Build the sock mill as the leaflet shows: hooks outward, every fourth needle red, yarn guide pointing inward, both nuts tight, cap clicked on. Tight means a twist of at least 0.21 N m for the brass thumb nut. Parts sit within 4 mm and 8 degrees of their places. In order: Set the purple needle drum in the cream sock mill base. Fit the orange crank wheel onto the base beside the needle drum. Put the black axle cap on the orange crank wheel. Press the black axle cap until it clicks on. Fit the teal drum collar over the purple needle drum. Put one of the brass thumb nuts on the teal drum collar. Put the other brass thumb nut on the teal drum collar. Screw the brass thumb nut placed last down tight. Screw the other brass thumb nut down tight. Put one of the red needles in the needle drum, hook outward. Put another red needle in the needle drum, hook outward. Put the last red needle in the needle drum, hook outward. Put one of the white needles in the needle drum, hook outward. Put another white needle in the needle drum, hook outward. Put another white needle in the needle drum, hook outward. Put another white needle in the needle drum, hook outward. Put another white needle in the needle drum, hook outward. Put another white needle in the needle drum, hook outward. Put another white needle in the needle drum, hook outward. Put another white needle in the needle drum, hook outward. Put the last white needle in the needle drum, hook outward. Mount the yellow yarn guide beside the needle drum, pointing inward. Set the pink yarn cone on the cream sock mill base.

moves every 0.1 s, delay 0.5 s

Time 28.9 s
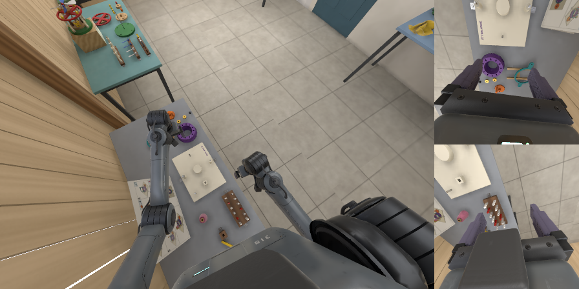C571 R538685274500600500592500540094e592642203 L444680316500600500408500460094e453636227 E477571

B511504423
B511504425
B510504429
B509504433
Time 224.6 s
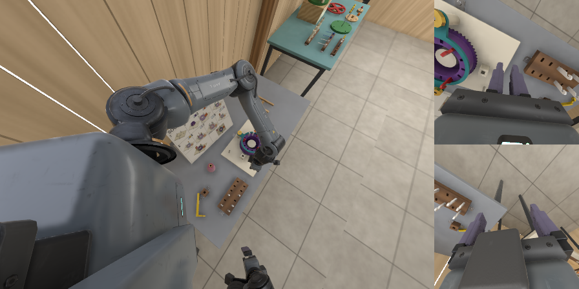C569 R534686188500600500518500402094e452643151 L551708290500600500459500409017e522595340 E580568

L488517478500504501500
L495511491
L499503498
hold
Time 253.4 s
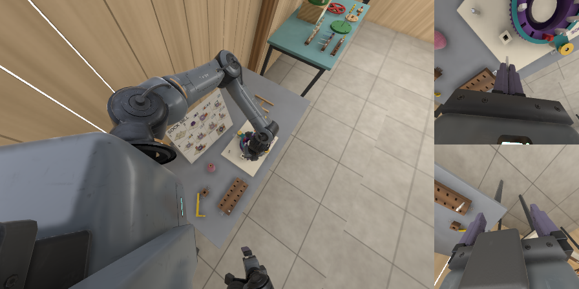C569 R534686188500600500518500402094e452643151 L552702313500600499600500505005e507591355 E580568

hold
hold
L500506500500500501500
L500512500
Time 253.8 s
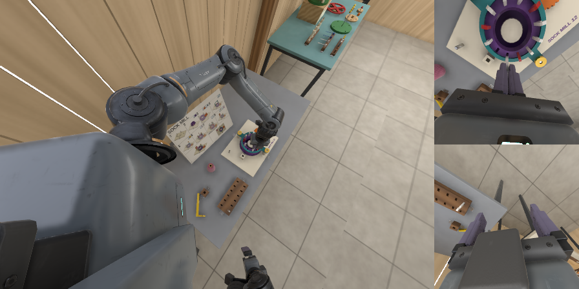C569 R534686188500600500518500402094e452643151 L559704325500600500599500489005e508589355 E580568

L500517499
L500520500
L500522500
L500520500
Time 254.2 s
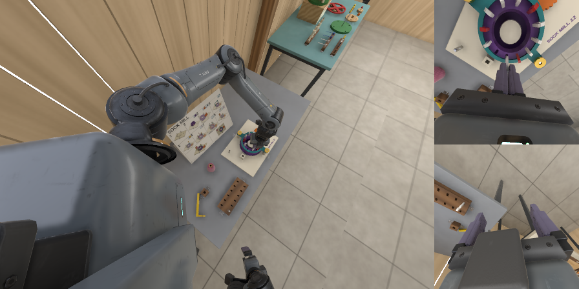C569 R534686188500600500518500402094e452643151 L559705326500600500599500489005e508589354 E580568

L499512500
hold
L500500500
hold
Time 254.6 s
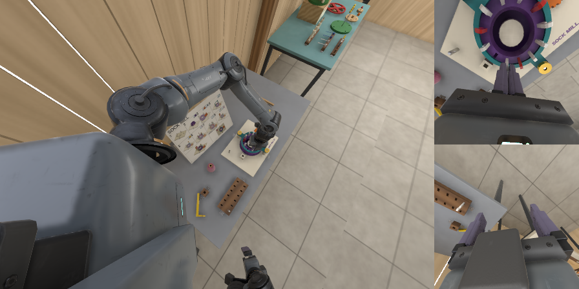C569 R534686188500600500518500402094e452643151 L559713325499600500599501489005e510594351 E580568

hold
hold
hold
L500500500501500500510
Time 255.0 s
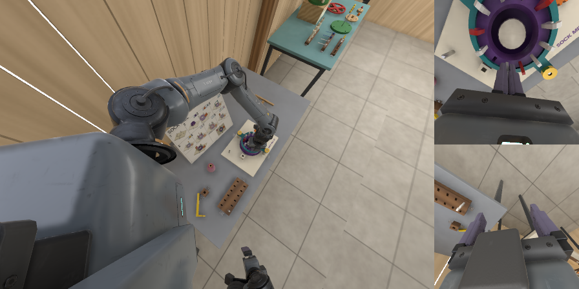C569 R534686188500600500518500402094e452643151 L559717325500600500599500489005e510596350 E580568

L500500500501500500509
hold
hold
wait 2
L500493500
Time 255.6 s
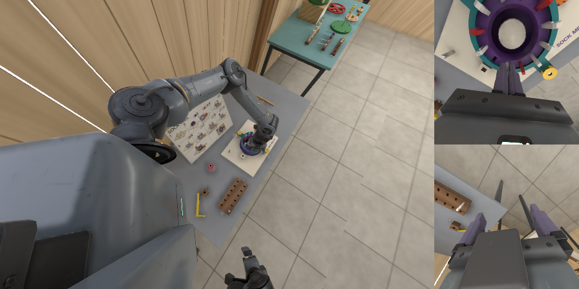C569 R534686188500600500518500402094e452643151 L559717325500600501599500489005e511596350 E580568

L499479499500499500500
L494475487499495500500
L486484466499489500500
L478496450500484501500e503506495
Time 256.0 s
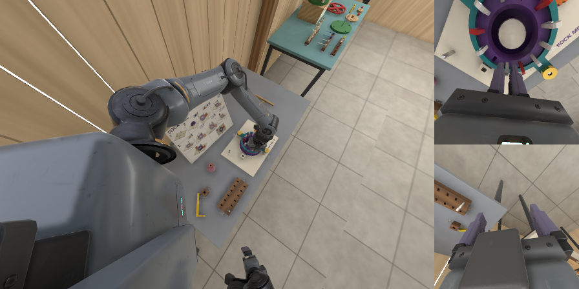C569 R534686188500600500518500402094e452643151 L559717325500600501599500489014e511596350 E580568

L475501445500482501500e507511490
L476502446500482500503e508514487
L475502446500482500500
L475502444500481500500
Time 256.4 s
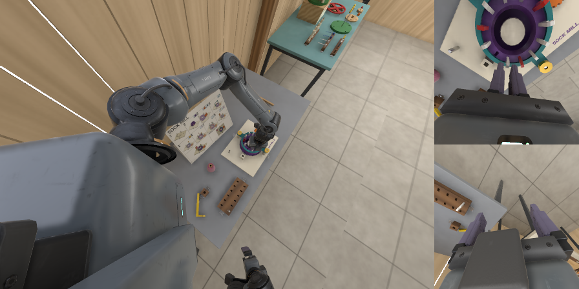C569 R534686188500600500518500402094e452643151 L557709321500600500600500495014e509593352 E580568

L476503444500481500500
L476502445500481500500
L475502445500482500500
L475502445499482500500e511523465
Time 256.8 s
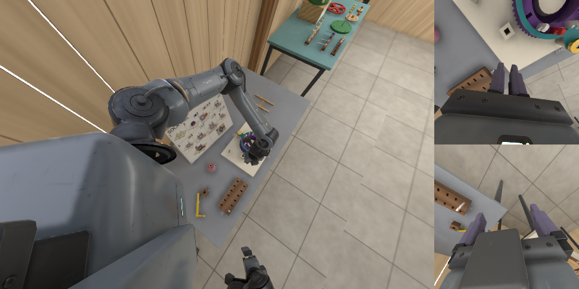C569 R534686188500600500518500402094e452643151 L546709297500600500598500522014e512599347 E580568

L476503445499481500500e510522461
L476502446500481500500e507523457
L476502446500482501500e506522454
L479506454500485501500e509513458
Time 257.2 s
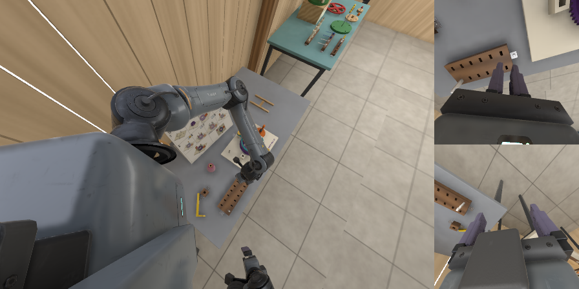C569 R534686188500600500518500402094e452643151 L535710272500600500587500549017e516610335 E580568

L486511468500489500500e506508468
L493511483500493500500e501506482
L496506493
hold
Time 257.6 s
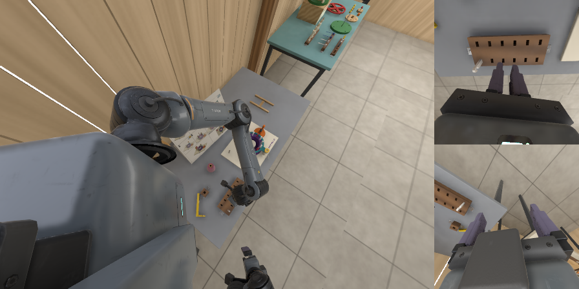C569 R534686188500600500518500402094e452643151 L525711248500600499570501571017e520620316 E580568

hold
hold
L500512501500501499500
L500523502500501499483
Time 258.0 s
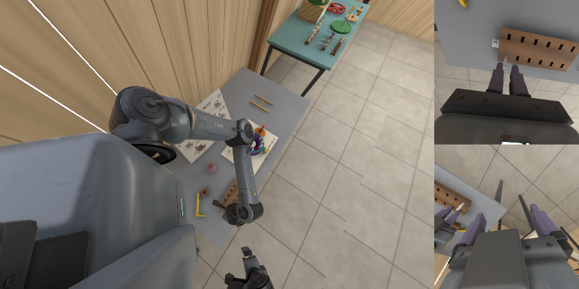C569 R534686188500600500518500402094e452643151 L519715235499600500559501581017e522623306 E580568

L499516501
L500505500
hold
hold
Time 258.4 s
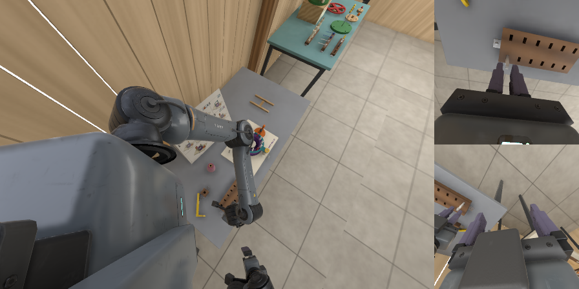C569 R534686188500600500518500402094e452643151 L519717235500600499560501580017e521623306 E580568

hold
hold
hold
L500487501
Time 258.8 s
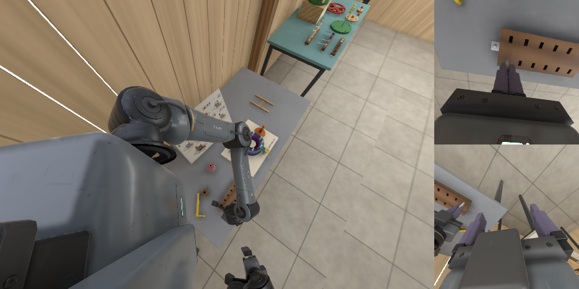C569 R534686188500600500518500402094e452643151 L519721235500600499560500580006e520625306 E580568

L501475503500502500500
L507474518500509500500
L514479536501517500500e509476532
L518486550501524500500e505471543
L520492556500527500500e498470548
L520494558500528500500e493470548
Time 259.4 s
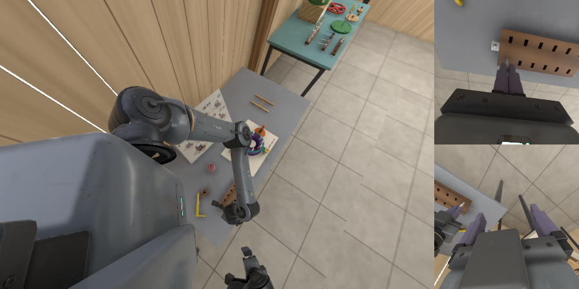C569 R534686188500600500518500402094e452643152 L519717236500600499560501580006e521623307 E580568

L521493558500528500500e489469545
L521493558500528500500e487469541
L521494558500529500500
L521494558500529500500
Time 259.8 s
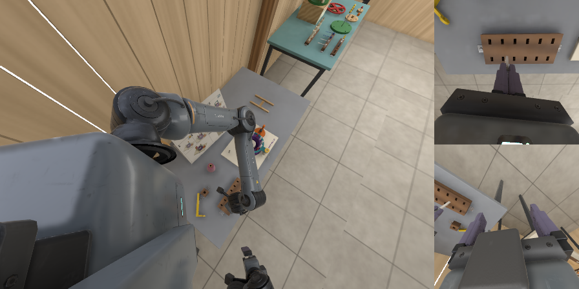C569 R534686188500600500518500402094e452643152 L525709253500600500581500559005e522612325 E580568

L521493558500528500500
L521493559500528500500
L521494559501529500500e486476519
L521494558501529500500e489477515
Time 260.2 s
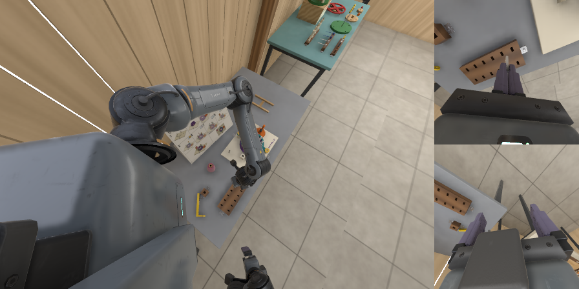C569 R534686188500600500518500402094e452643152 L534706279500600499598500520005e517598344 E580568

L521495554500527500500
L515502543500521500500
L510508528500514499500
L505507513500508500500
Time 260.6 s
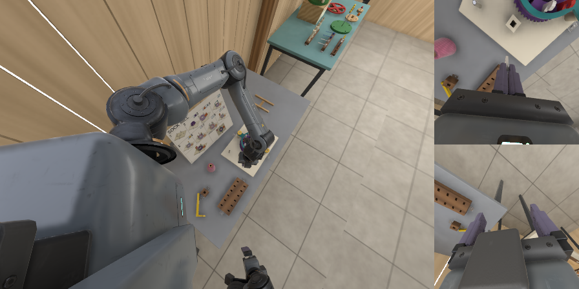C569 R534686188500600500518500402094e452643152 L543703305500600499597500477005e509587355 E580568

L502503504
hold
hold
hold
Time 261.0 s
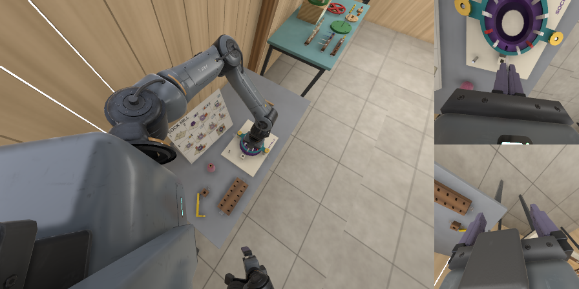C569 R534686188500600500518500402094e452643151 L551703326500600499583500444005e506583358 E580568

hold
L499500499
hold
hold
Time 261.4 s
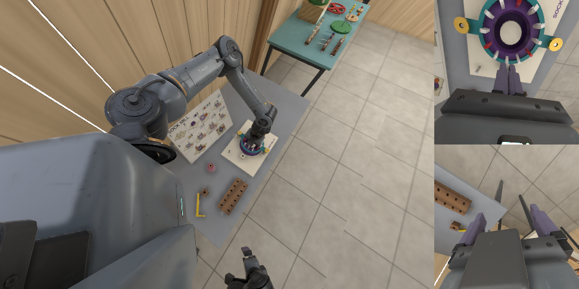C569 R534686188500600500518500402094e452643151 L552704329500600499580500440005e506583357 E580568

hold
L500503499
L500507499501500499500
L500509499
L500509500
L501512501
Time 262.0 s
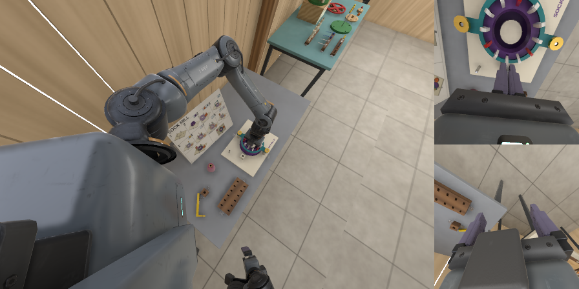C569 R534686188500600500518500402094e452643151 L552704328500600499580500440005e506583357 E580568

L500518500
L500520500
L500518500
L500510500
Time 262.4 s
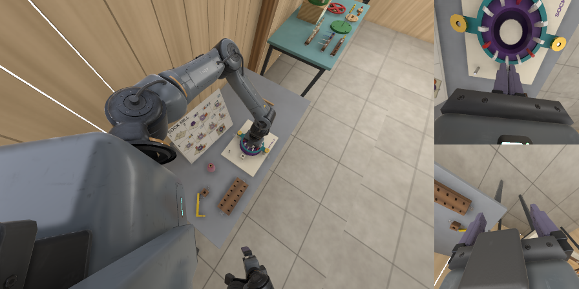C569 R534686188500600500518500402094e452643151 L552708328500600500580500440006e507585356 E580568

hold
L500500500
hold
hold
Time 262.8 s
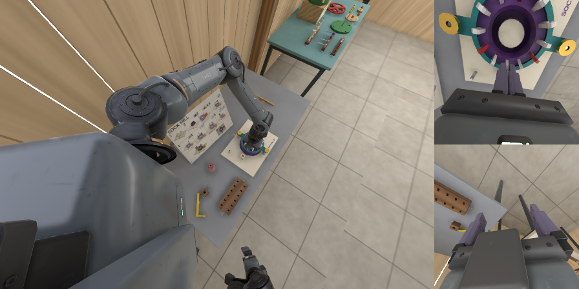C569 R534686188500600500518500402094e452643151 L552716328500600500580500440005e509590354 E580568

hold
hold
L500500500500500500510
L500500500500500500509
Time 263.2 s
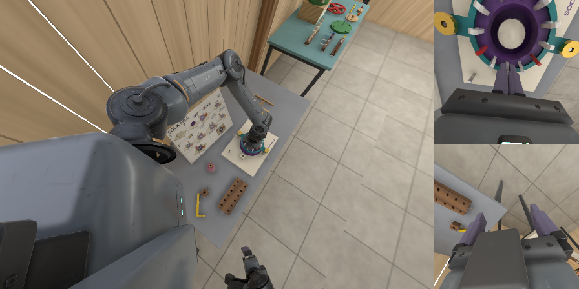C569 R534686188500600500518500402094e452643151 L552717328500600500580500440005e509591353 E580568

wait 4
L500497500
L499484499501500500500
L497473495503499498500e496482509
L488482480512497492500
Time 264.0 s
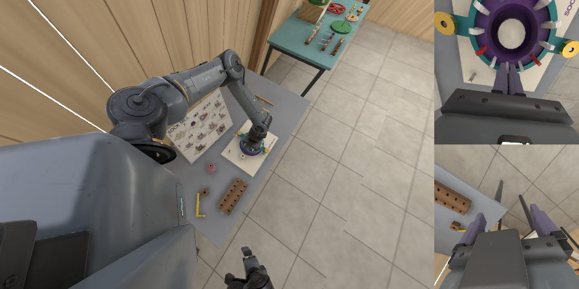C569 R534686188500600500518500402094e452643151 L552717328501600500580500440015e509591353 E580568

L478496465520495486512
L476505461519495485500
L484506471515496487500
L492503486509498493500
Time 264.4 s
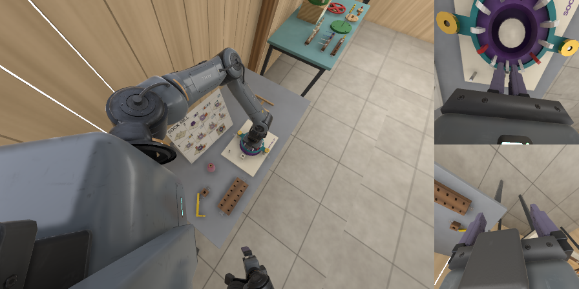C569 R534686188500600500518500402094e452643152 L551712328501600502580500441014e508587356 E580568

L497501495
hold
hold
hold
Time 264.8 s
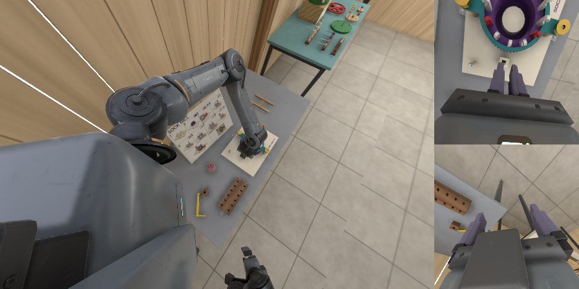C569 R534686188500600500518500402094e452643152 L543710314519595527584499446018e513594348 E580568

hold
hold
hold
B500500501
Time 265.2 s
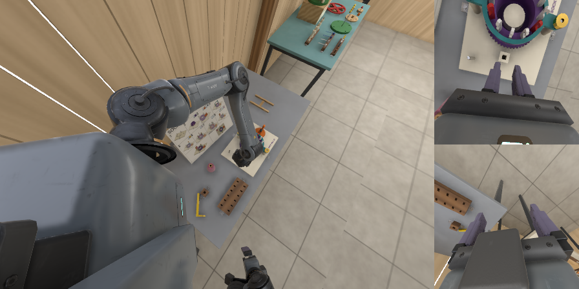C569 R534686188500600500518500402094e452643151 L542710312522592532585498447026e515596346 E580568

B497496505
B491488513
B484478523
L499501497 B478469532
B474462539
B470457546
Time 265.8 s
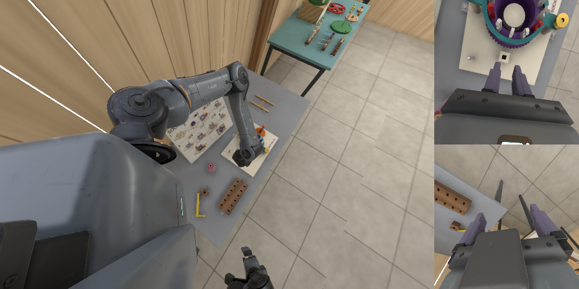C569 R534686188500600500518500402094e452643151 L542710312522592532585498447026e514596346 E580568

B467452551
B465449554
B464447555
B463447556
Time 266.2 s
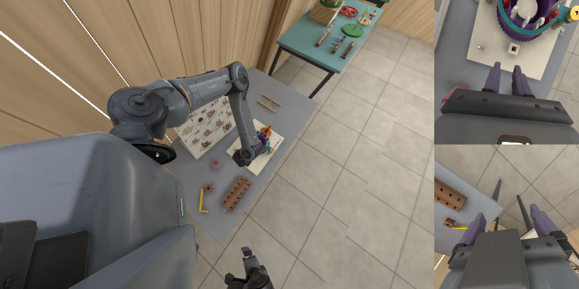C569 R534686188500600500518500402094e452643149 L542710312522592532585498447026e511596345 E580568

B464448555
B467451551
B470456546
B474462540
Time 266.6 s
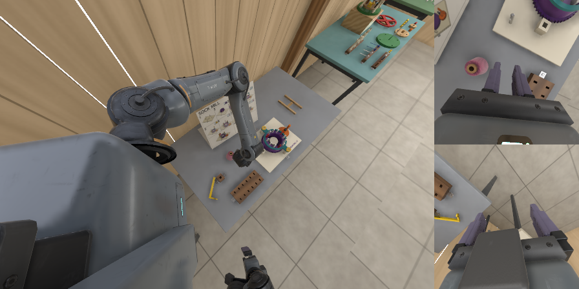C569 R534686188500600500518500402094e452643148 L542710312522592532585498447026e510596344 E580568

B479470532
B484478524
B490486515
B496495506
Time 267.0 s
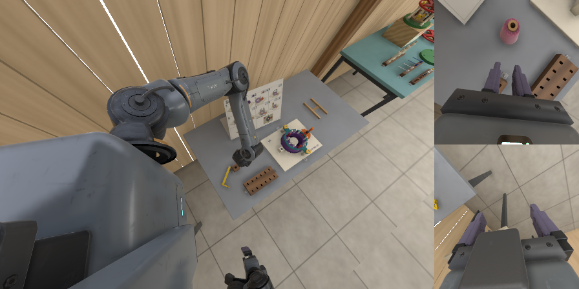C569 R534686188500600500518500402094e452643149 L542710312522592532585498447026e511596345 E580568

hold
hold
hold
hold
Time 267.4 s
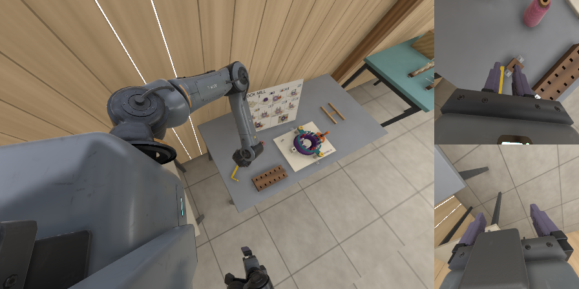C569 R534686188500600500518500402094e452643151 L542710312522592532585498447026e514596346 E580568

hold
hold
L494509491505499496500
L488519480511497491500
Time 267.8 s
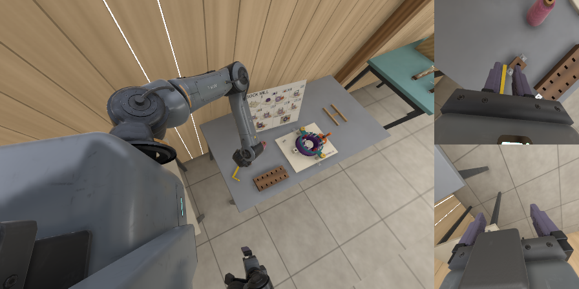C569 R534686188500600500518500402094e452643151 L542710312522592532585498447026e515596346 E580568

L483528469516496487500
L483532465518496484500
L485530469514498487500
L488525479509499491500e479541458
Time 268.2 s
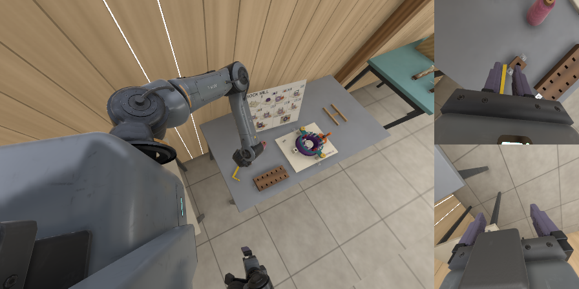C569 R534686188500600500518500402094e452643151 L541712311524591535585498448026e516599344 E580568

L495514493e484521481
L498505499e494506495
hold
L500500500500500500500
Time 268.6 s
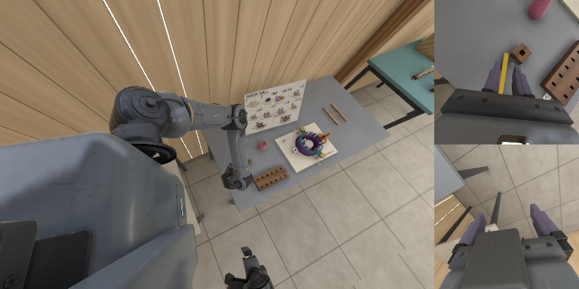C569 R534686188500600500518500402094e452643152 L534725297537574555587493451026e514626317 E580568

L500501501
L503505506
L507509511500501500500e507491507
L508511512e507491506
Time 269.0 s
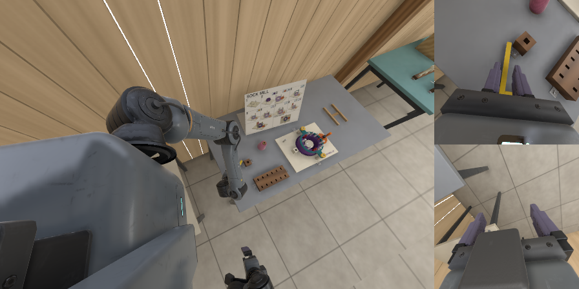C569 R534686188500600500518500402094e452643151 L533728295540570559587491451026e510631312 E580568

L507511510
L505507505
hold
hold
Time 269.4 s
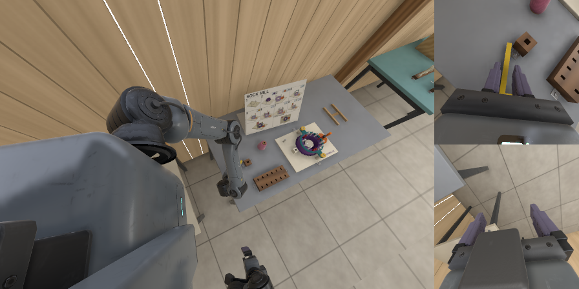C569 R534686188500600500518500402094e452643151 L535731298540570559587491451026e512629313 E580568

L499500500500500500474
hold
hold
hold
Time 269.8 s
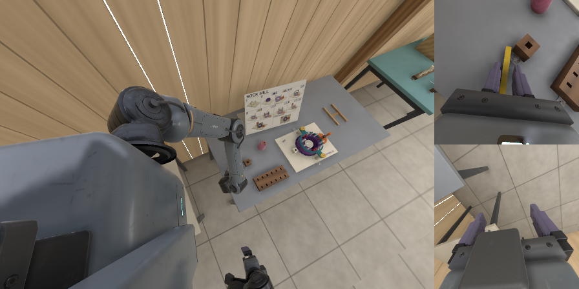C569 R534686188500600500518500402094e452643151 L537734301541570558586491451026e514627313 E580568

hold
hold
hold
hold
L500487500499499499500
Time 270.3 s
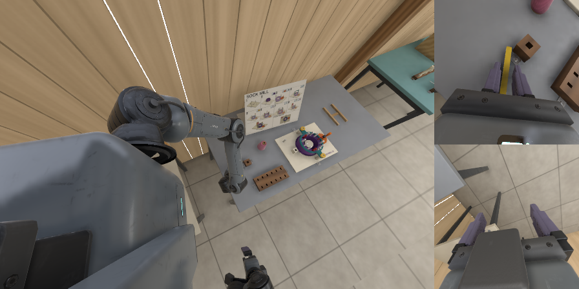C569 R534686188500600500518500402094e452643151 L537734301541570558586491450017e514627313 E580568

L501473500496496497500e488498526
L507466504488488490500e483492541
L513465507480479482500
L517472509473471477500
L518481508469466476500
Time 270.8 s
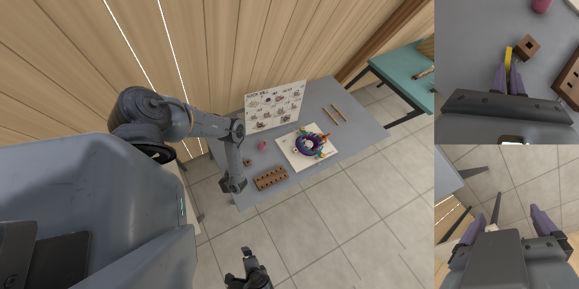C569 R534686188500600500518500402094e452643151 L536733300541570558587491451011e514627315 E580568

L517489507467465478500
L516496507468466481500
L514508506474472486500
L510516503482481491500
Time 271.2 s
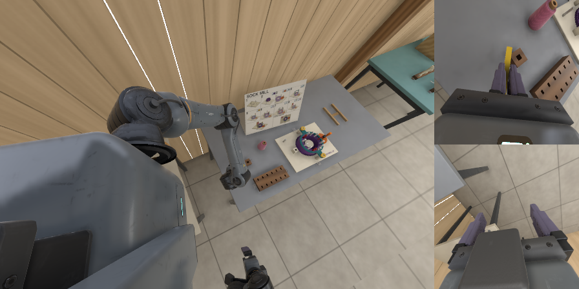C569 R534686188500600500518500402094e452643152 L540719302542575551591465478011e508619334 E580568

L506504501490491495500e501493504
L506486503494498498500
L517475509489503499500
L530473514480505500500
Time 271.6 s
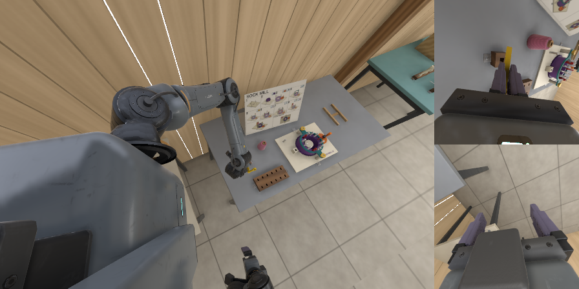C569 R534686188500600500518500402094e452643151 L548715306544582537569443545011e507607346 E580568

L541479518473507499500e469472531
L547486519469509498500e465488524
L547490521468509497500
L547490521469508496500
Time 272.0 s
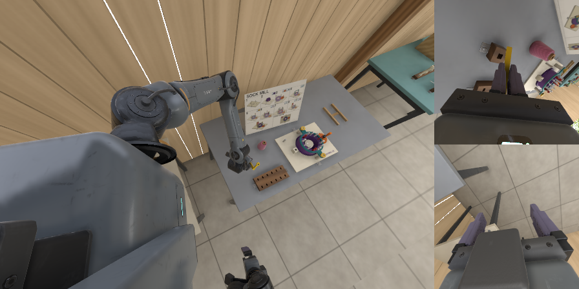C569 R534686188500600500518500402094e452643152 L551714307545585528560448561011e506600351 E580568

L542491519472507497500
L533494515477506498500
L521496510485504498500
L508498504
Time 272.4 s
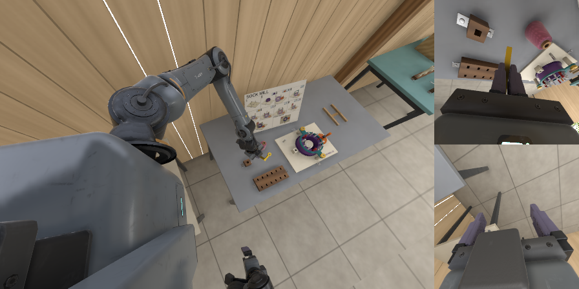C569 R534686188500600500518500402094e452643152 L570706315548587487566475571011e495592361 E580568

hold
hold
hold
hold
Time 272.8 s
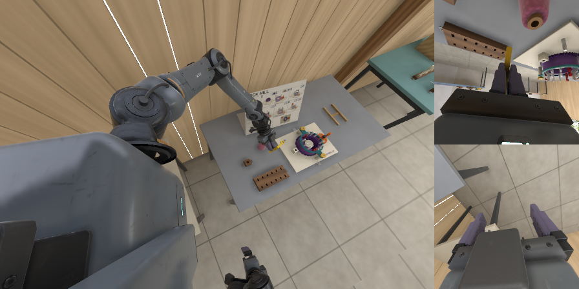C569 R534686188500600500518500402094e452643151 L586702322548573451572499569011e499597357 E580568

hold
L500501501
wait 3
B502504497
B505513488
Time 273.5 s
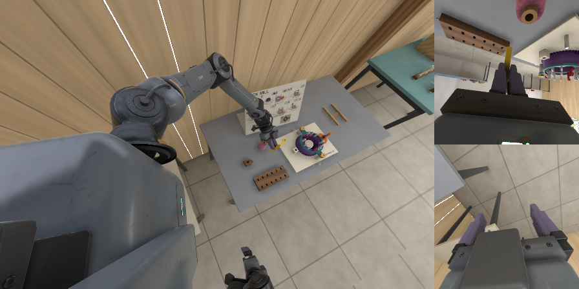C569 R534686188500600500518500402094e452643151 L587702323548571449573500569011e499597357 E580568

B510525477
B515537467
B520546459
B523552453
B524554450
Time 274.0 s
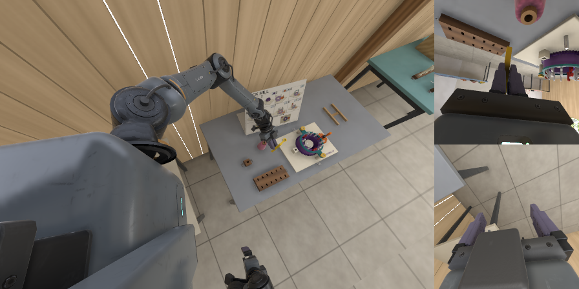C569 R534685187500600500518500402094e452643153 L587702323548571449573500569011e500597358 E580568

B524554450
B523552452
B521547457
B517538465
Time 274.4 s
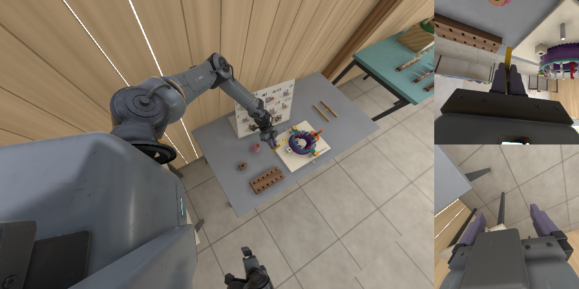C569 R534686188500600500518500402094e451643155 L587702323548571449573500569011e502597359 E580568

B512527475
B506515486
hold
hold
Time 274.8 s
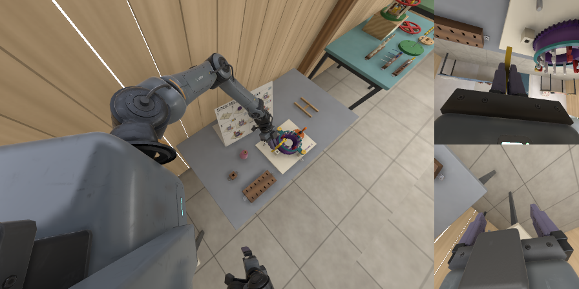C569 R534686188500600500518500402094e451643154 L587702323548571449573500569011e502597359 E580568

hold
hold
hold
hold
